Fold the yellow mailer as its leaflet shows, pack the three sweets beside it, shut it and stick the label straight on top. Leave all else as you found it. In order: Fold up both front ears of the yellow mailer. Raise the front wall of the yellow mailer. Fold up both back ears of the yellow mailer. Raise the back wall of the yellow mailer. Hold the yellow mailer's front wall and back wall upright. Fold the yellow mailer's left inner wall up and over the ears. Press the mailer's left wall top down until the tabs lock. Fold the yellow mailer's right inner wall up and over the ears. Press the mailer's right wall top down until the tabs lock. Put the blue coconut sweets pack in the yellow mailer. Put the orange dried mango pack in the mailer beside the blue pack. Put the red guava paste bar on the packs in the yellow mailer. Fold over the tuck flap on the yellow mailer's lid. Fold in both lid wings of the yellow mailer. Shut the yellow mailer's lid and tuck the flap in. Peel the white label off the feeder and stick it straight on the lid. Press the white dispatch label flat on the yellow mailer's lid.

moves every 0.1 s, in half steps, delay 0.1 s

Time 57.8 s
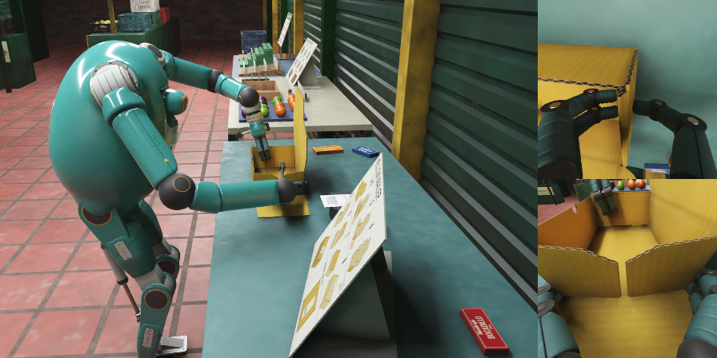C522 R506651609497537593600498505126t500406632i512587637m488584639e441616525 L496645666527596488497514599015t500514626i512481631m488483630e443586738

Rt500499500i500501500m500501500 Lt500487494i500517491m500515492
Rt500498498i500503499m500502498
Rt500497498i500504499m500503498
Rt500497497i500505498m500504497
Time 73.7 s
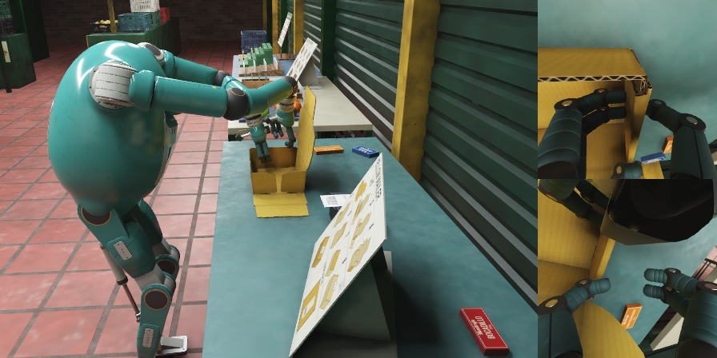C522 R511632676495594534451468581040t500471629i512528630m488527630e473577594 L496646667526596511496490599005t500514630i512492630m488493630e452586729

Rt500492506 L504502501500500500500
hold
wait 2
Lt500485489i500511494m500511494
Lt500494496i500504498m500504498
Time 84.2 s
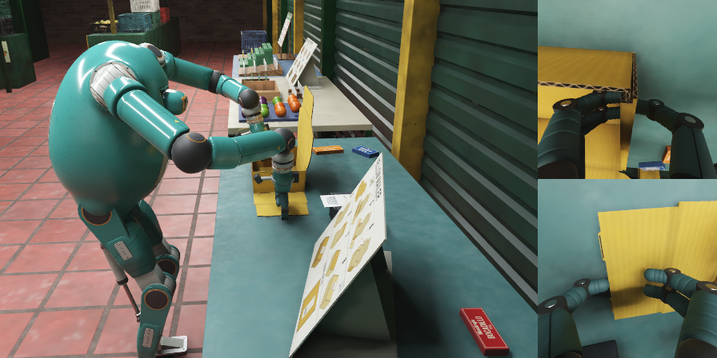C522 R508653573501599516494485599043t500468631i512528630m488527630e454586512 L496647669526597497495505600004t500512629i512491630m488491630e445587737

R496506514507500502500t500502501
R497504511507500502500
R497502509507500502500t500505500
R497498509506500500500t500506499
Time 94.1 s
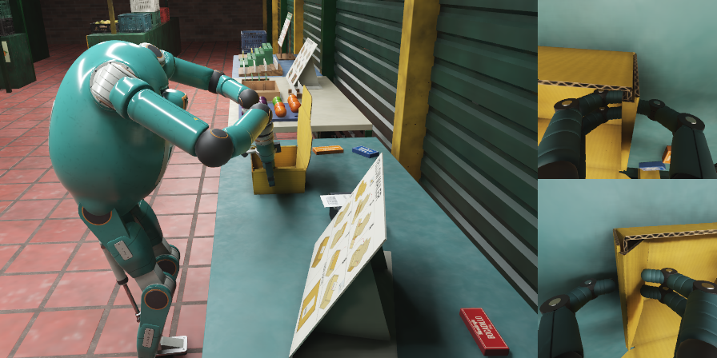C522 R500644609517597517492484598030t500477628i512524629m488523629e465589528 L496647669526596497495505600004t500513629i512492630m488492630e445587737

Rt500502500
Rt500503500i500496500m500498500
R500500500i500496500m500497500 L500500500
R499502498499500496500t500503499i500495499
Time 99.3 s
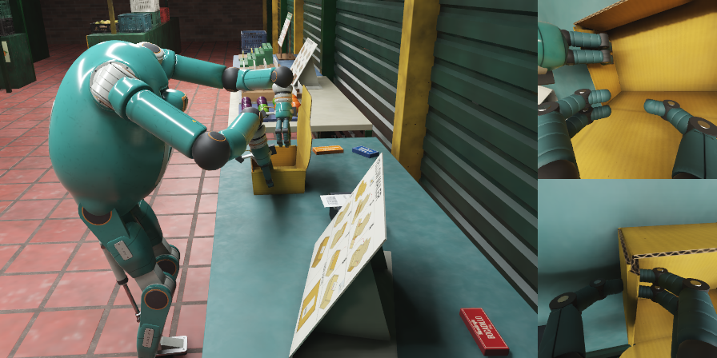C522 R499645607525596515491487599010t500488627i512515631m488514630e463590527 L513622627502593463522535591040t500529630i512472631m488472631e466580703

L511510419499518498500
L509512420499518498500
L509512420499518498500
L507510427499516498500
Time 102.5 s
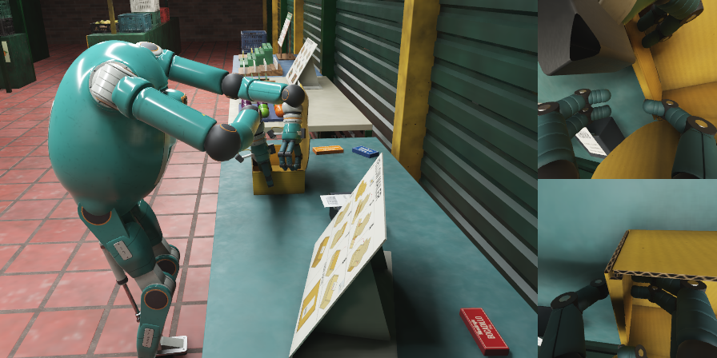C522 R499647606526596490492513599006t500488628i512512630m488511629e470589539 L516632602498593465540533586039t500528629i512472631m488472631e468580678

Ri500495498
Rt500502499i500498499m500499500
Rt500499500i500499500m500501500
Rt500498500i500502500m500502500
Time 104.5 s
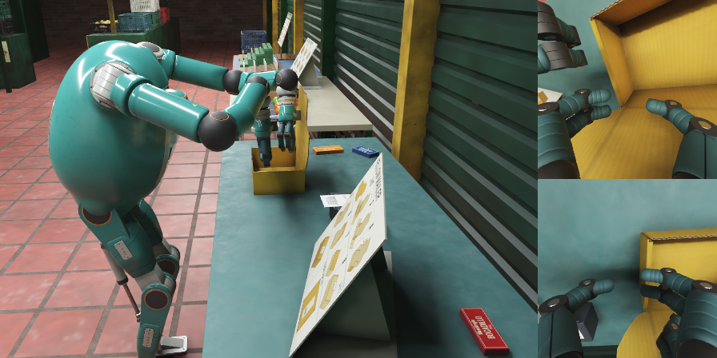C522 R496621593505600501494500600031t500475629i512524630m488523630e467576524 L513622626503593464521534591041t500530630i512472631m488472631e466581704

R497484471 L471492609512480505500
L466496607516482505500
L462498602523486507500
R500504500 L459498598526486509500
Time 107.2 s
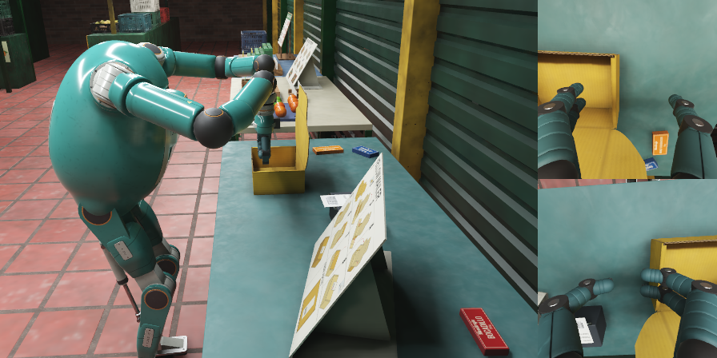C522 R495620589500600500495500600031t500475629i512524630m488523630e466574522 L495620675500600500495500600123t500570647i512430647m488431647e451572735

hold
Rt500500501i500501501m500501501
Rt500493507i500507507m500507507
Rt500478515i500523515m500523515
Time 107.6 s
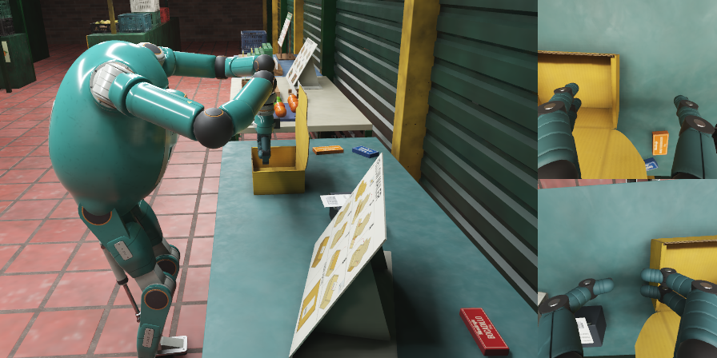C522 R495620589500600500495500600035t500473632i512526633m488525633e466574522 L495620675500600500495500600126t500575645i512426646m488426646e451573735

Rt500465516i500534515m500535515
Rt500461509i500537509m500537509
Rt500475502i500524502
Rt500485498i500515499m500514499
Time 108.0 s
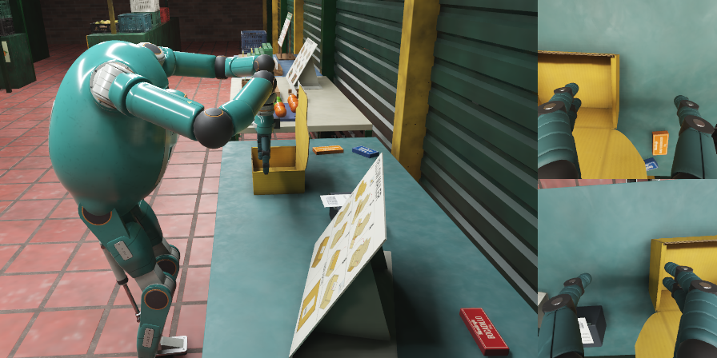C522 R495620589500600500495500600119t500431647i512567648m488567648e466574522 L495620675500600500495500600126t500575645i512426646m488426646e451573735

Rm500507499
Rm500504499
L505502511499502498500
L527512546498510494500
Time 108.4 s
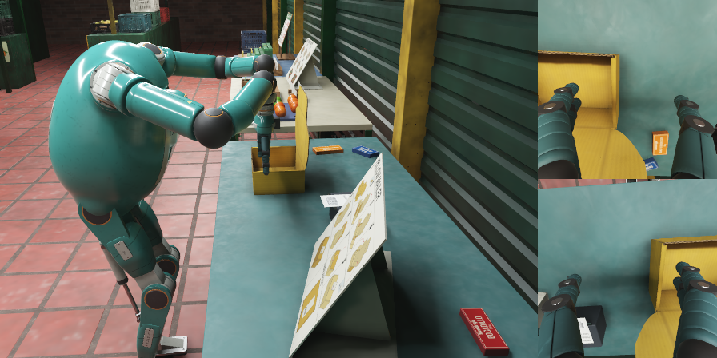C522 R495620589500600500495500600126t500425646i512574647m488574647e466574522 L495620676501600500495500600126t500575645i512426646m488426646e451572736

L547522584496520489500
L557526602498524486500
L558524606498524486500
L556524600498522486500
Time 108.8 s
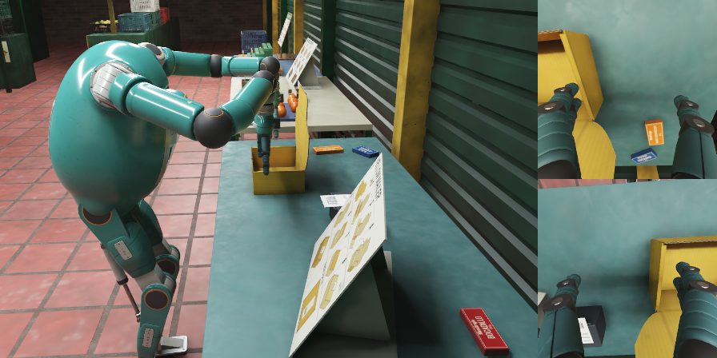C522 R495620590500600500495500600126t500425645i512574647m488574647e466574522 L507625696509600497511502599126t500575645i512426646m488426646e443572744

L557524597497520484500
L556526594497518484500
L556526592498518486500e487500510
L556526587498516486500
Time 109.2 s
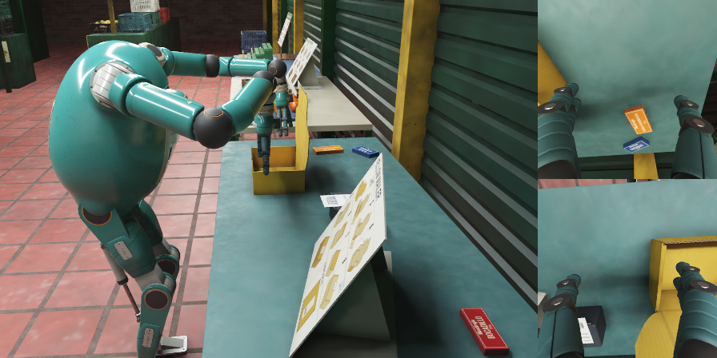C522 R495620589500600500495500600126t500425645i512574647m488574647e466574522 L517629714517598493524503597126t500575645i512426646m488426646e439573747

L555524583498514486500
L555524583498514486500
L555524583498514486500
L556524579498512486500
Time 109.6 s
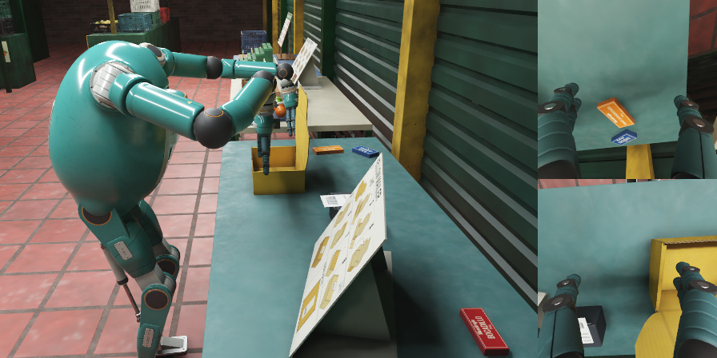C522 R495620589500600500495500600126t500425645i512574647m488574647e466574522 L531635735526596488536502593126t500575645i512426646m488426646e441575745

L552522574498512488500
L531514545500508492500
hold
L502500499
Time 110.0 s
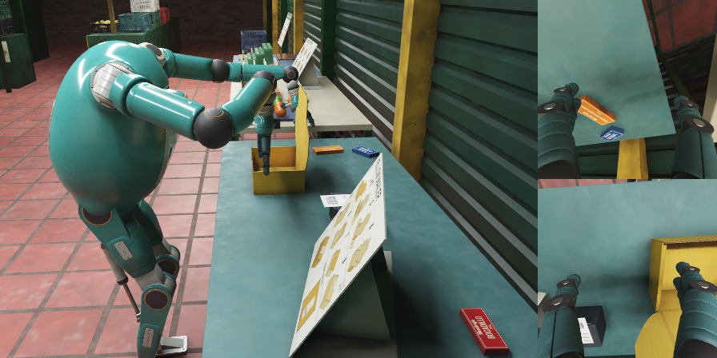C522 R495620589500600500495500600126t500425645i512574647m488574647e466574522 L538638745531594485542501591126t500575645i512426647m488426646e447577739

R500500500
hold
hold
hold
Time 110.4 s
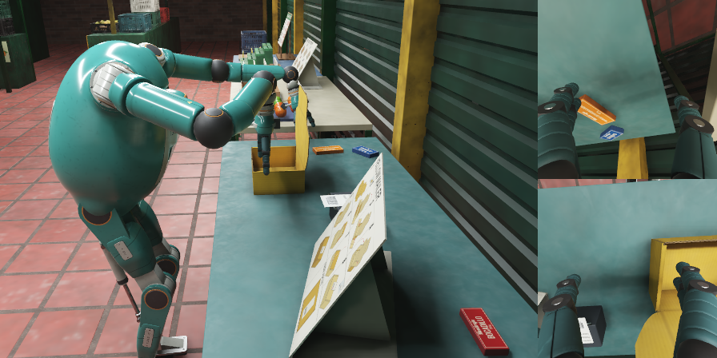C522 R495620589500600500495500600126t500425645i512574647m488574647e466574522 L538638745531594486541500591126t500575645i512426647m488426646e447577739

hold
L499498498
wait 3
B500501499
B500504495
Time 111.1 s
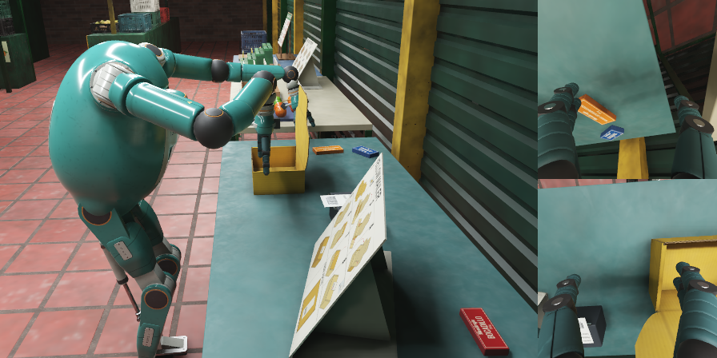C522 R495620589500600500495500600126t500425645i512574647m488574647e466574522 L538638745531594486541500591126t500575645i512426647m488426646e447577740

B501509488
B501514482
B502519476
B502523471
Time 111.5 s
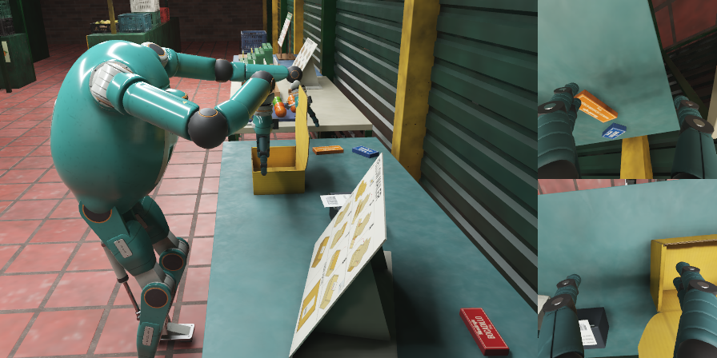C522 R493620589500600500500500600126t500425645i512574647m488574647e461574523 L544638742530594484546500589126t500575645i512426647m488426646e452577742

B503527465
B503530462
B503532458
B504534455
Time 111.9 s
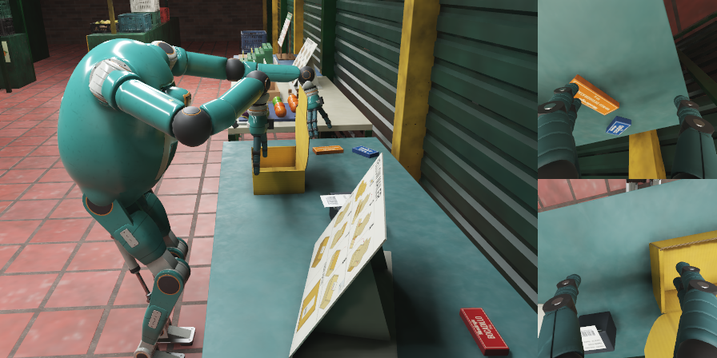C522 R489620590500600500511500599126t500425645i512574647m488574647e450574528 L557638736528594481556500583126t500575645i512426647m488426646e466576746

B504536453
B504537452
B504538451
B504537452
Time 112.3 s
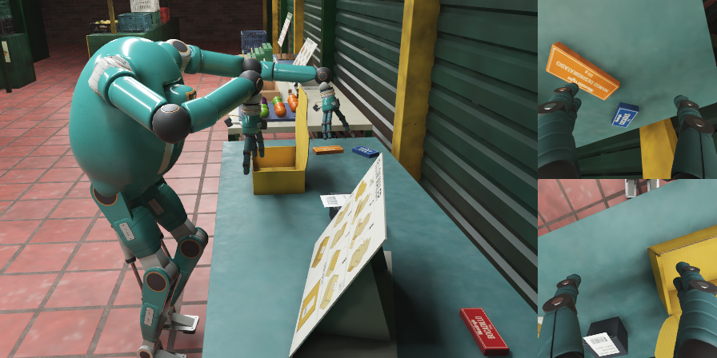C522 R484620591500600500525500597126t500425645i512574647m488574647e436574535 L572638726525594477567500574126t500575645i512426647m488426646e484576749

B504536453
B504535455
B504533457
B503530462
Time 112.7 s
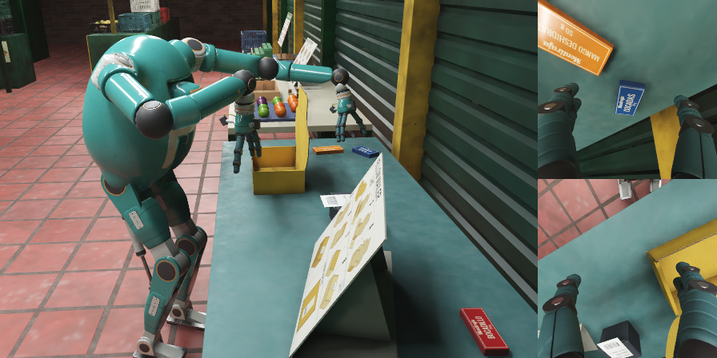C522 R480620593500600500537500593126t500425645i512574647m488574647e427574542 L584638716522594474576500566126t500575645i512426647m488426646e497576749

B503526466
B502522470
B502519475
B501515481
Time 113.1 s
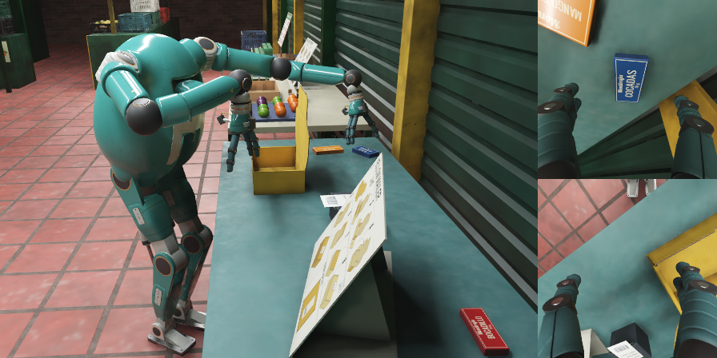C522 R477620594500600500546500589126t500425645i512574647m488574647e418574551 L593638706519594472582500557126t500575645i512426647m488426646e512576748

B501510487
B500505494
hold
hold
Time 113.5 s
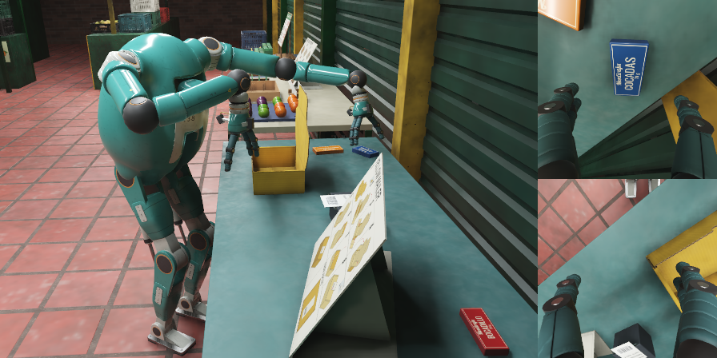C522 R477620595500600500549500587126t500425645i512574647m488574647e416574553 L595638704518594471583500555126t500575645i512426647m488426646e515576748

hold
hold
R498496494t500501500i500499500m500499500 L501498502t500499500i500501500m500501500
R484472461496494495500t500509500i500491500m500491500 L497478509500498500500t500490500i500509500m500510500
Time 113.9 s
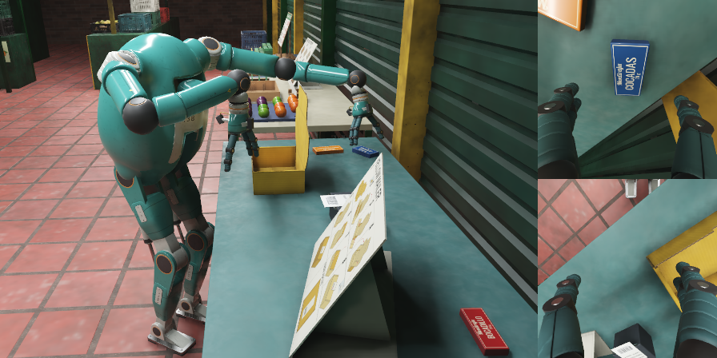C522 R476619595500600500549500587126t500425646i512574647m488573647e416574553 L595638704518594472583500555126t500575645i512426647m488426646e515576748

R469446426490488488500t500512500i500488500m500488500 L493460517t500487500i500512500m500512500
R461432409487486485500t500511499i500490499m500489499 L494472514t500489500i500511500m500511500
R459434408490486487500t500508499i500490499m500489499 L497496505t500492500i500511500m500511500
R461434409490486487500t500506500i500489500m500489500 L500510500t500494500i500511500m500511500
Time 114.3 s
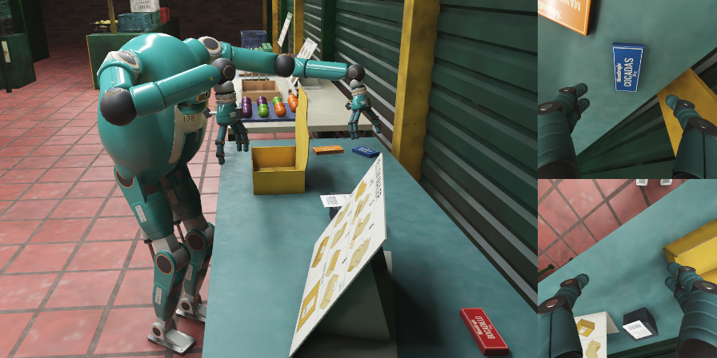C522 R469607577510599493540503592103t500439645i512560647m488559646e399564546 L594633706519594472583500556103t500561646i512441647m488441647e514574752

R463434409488486487500t500506500i500488500m500487500 L502510499t500494500i500511500m500511500
R464436413488486487500t500506500i500488500m500487500 L500508500t500494500i500511500m500510500
R465438415490486487500t500507500i500489500m500495500 L500508500t500493500i500504500m500504500
R464440417490488488500t500508500i500495500m500495500 L499508498t500492500i500504500m500504500
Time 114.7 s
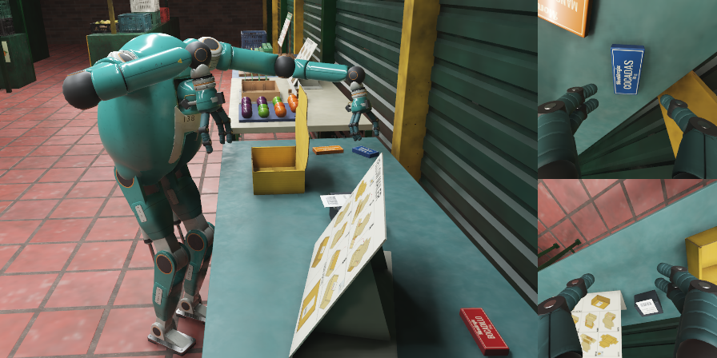C522 R462593558521597486531507595081t500446645i512545647m488545646e380553544 L594635706519594472583500556084t500553646i512453647m488453647e514575752

R466440416490488488500t500509500i500496500 L499510498t500502500i500501500m500501500
R466440418490488488500t500505500i500499500m500499500 L500510500t500499501i500506500m500506500
R467442420488488489500t500501500i500495500m500496500 L501510502t500497500i500501500m500501500
R467442420488488487500t500501500i500499500m500499500 L500508500t500494500
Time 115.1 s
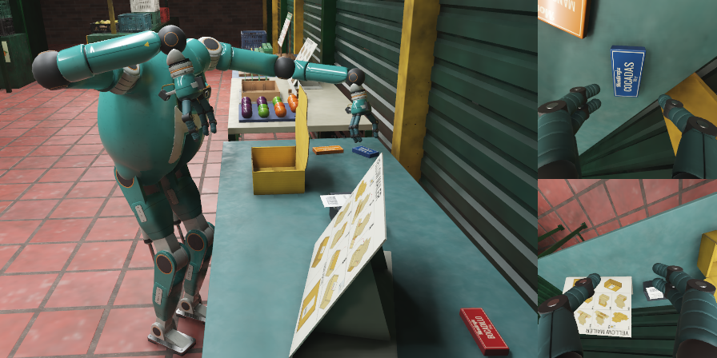C522 R454580540530594482523511597071t500453646i512542647m488543646e363541548 L594637706519594472583500556077t500550646i512456647m488456647e514576751

R467442420490488487500t500504500m500499500 L500508500t500494500i500503500m500503500
R467444422490488488500i500497500m500497500 Lt500498500i500499500m500499500
R471446425490488488500i500501500m500500501 Lt500498500i500502500m500502500
R482466455m500501500 Lt500500499i500498500m500498500
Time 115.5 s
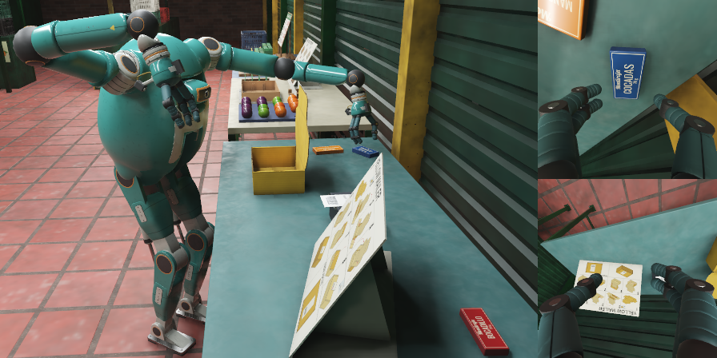C522 R448568524540589479515517597066t500457646i512540647m488540647e353527556 L594638706519594472583500556072t500546646i512456647m488456647e514577751

R493488483m500501500
hold
hold
L499530498500498500500
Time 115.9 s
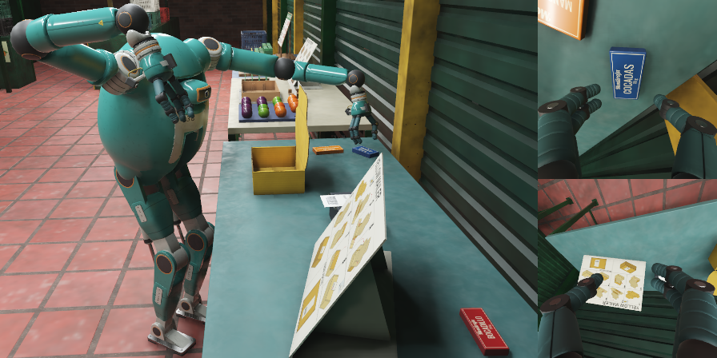C522 R447566521541588478514517597067t500457646i512541647m488541647e352526557 L594638706519594472583500556074t500546645i512455647m488455647e514577751

L501560496t500495500i500504500m500504500
L501564496t500488500i500512500m500512500
L501542497t500488501
L500522500t500488500i500512500m500512500
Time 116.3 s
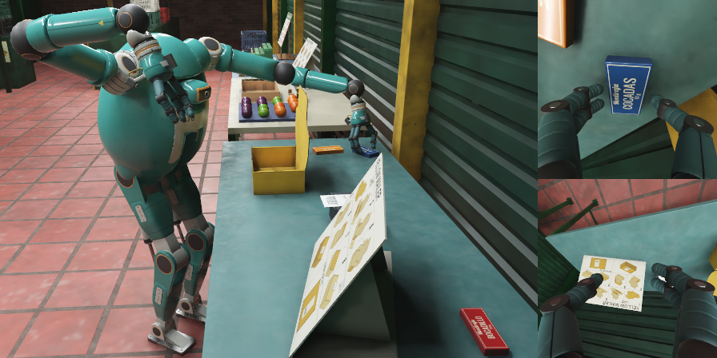C522 R447566521541588478514517597067t500457646i512541647m488541647e352526557 L594649706519594472582501557056t500536646i512464647m488464647e514582747

Lt500488500i500512500m500512500
Lt500498500i500512500m500501500
Lt500497499i500502499m500502499
Lt500492497i500504498m500506498
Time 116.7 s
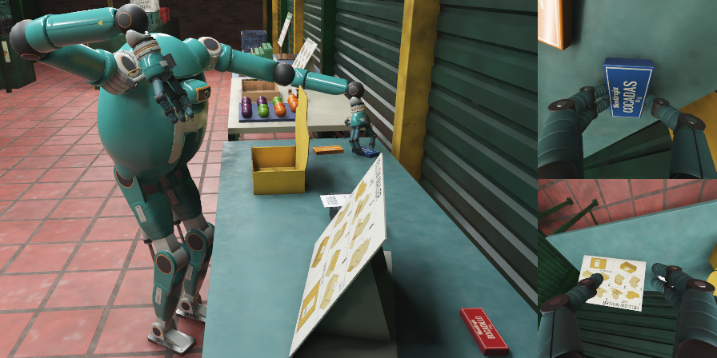C522 R446566521541588478514517597067t500457646i512541647m488541647e352526557 L594649705518594471582501557049t500533646i512467647m488467647e514582746

Lt500486496i500508498m500511497
Lt500485496i500511498m500512497
Lt500487497
hold
Lm500512498
L501498504
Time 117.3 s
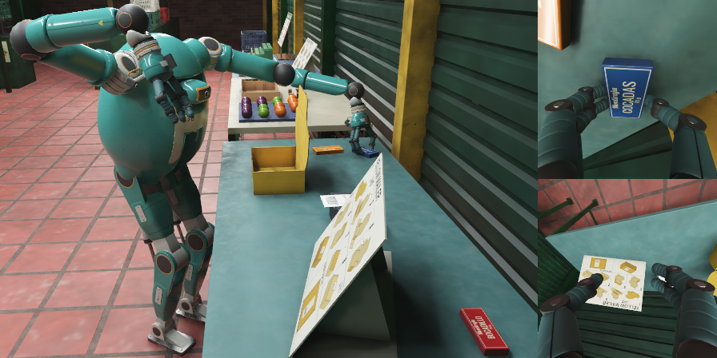C522 R447566522541588478514517597067t500457646i512541647m488541647e352526557 L594649705519594471582501557047t500531645i512466646m488467646e514582746

L499464503
L492426502501498497500
L467416508500492500500
L438436515501486502500e476464591
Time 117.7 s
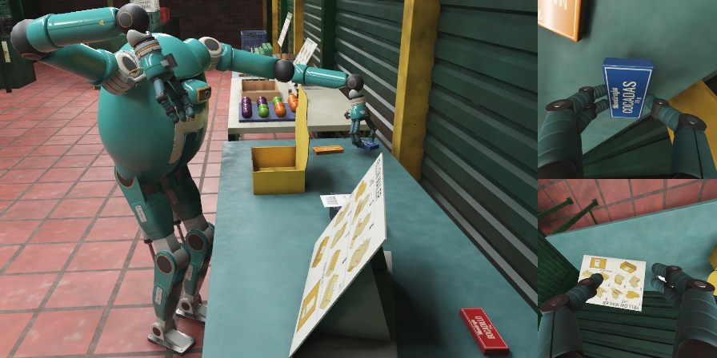C522 R447566522541588478514517597067t500457646i512541647m488541647e352526557 L591638706520594473581500559047t500531645i512467646m488467646e513577755

L414452520499480504500e465462603
L398460521499476504500
L390468517500474506500
L387466514497474509500
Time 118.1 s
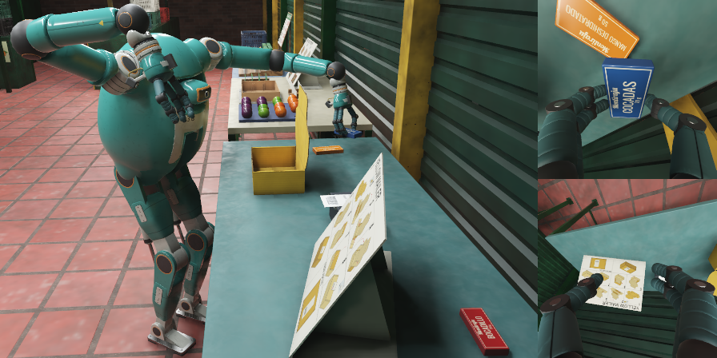C522 R447566522541588478514517597067t500457646i512541647m488541647e352526557 L571628711523594476570501572047t500531645i512467646m488467646e504569776

L387470506495474512500
L386474498495476516500
L388478484491478519500
L390480476490480522500
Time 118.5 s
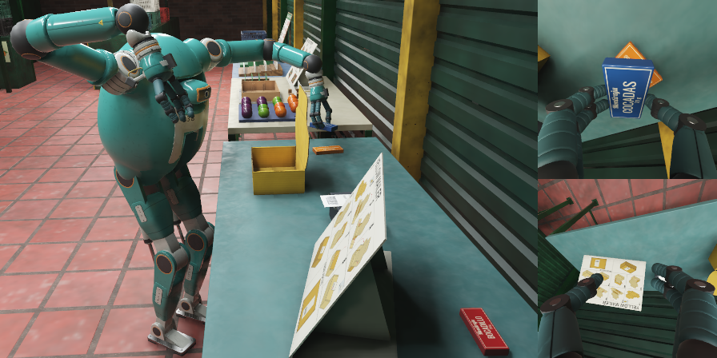C522 R447566522541588478514517597067t500457646i512541647m488541647e352526557 L547623710518595476555511583047t500531645i512467646m488467646e497560787

L387484468489482524500
L388486462485482526500
L395488457485482526500e493484504
L402488453489482524500
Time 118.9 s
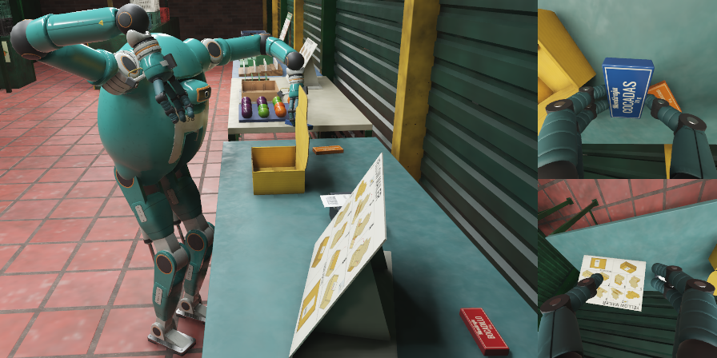C522 R447566522541588478514517597067t500457646i512541647m488541647e352526557 L526620703507595470542525587047t500531645i512467646m488467646e494556790

L413492443493482519500
L427496435498482513500
L445498425504480507500
L461500416509478503500
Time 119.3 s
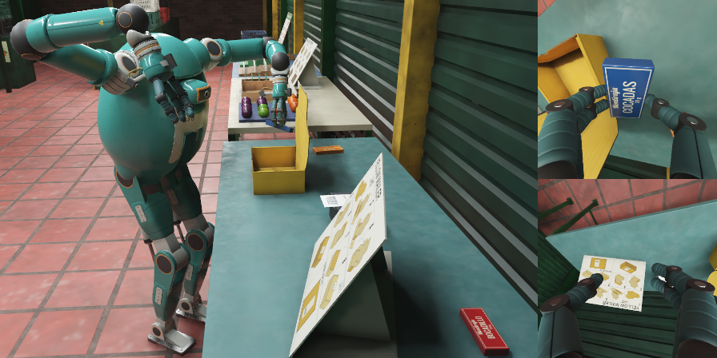C522 R447566522541588478514517597067t500457646i512541647m488541647e352526557 L508619691500594467527532591047t500531645i512467646m488467646e497560786

L477504407516478499500
L489508399521478493500
L498508392524478490500
L500510391524476490500
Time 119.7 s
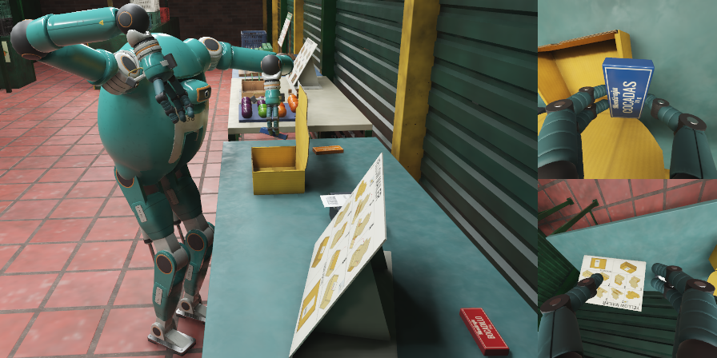C522 R447566522541589478514517597067t500457646i512541647m488541647e352526557 L504620668508598482510517598047t500531645i512467646m488467646e515575750

L500510391524476488500e519496326
L498510394524478488500e506472337
L499506429516486491500e497472390
L500502473507494496500
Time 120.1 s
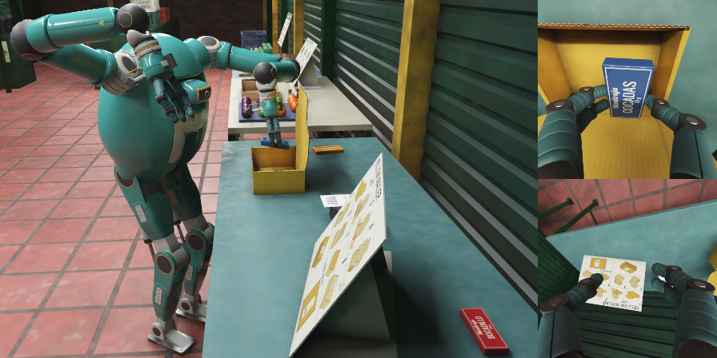C522 R447566521541589478514517597067t500457646i512541647m488541647e352526557 L504622647517599501495500600047t500531645i512467646m488467646e517572718

hold
hold
L503534501
L504570499
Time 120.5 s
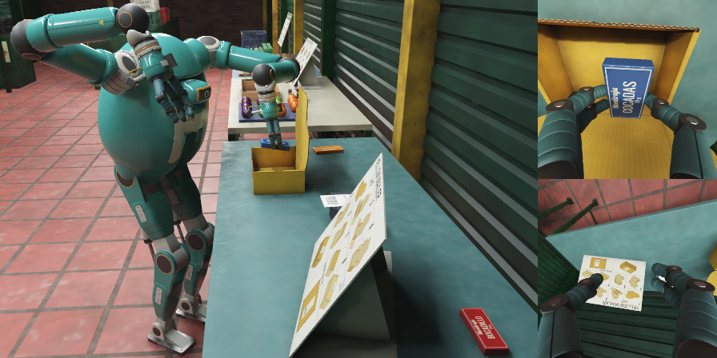C522 R447566522541588478514517597067t500457646i512541647m488541647e352526557 L505625647518598501495500600047t500531645i512467646m488467646e517573718

L503586501
L503580501
L500568500
L498552501498500501500
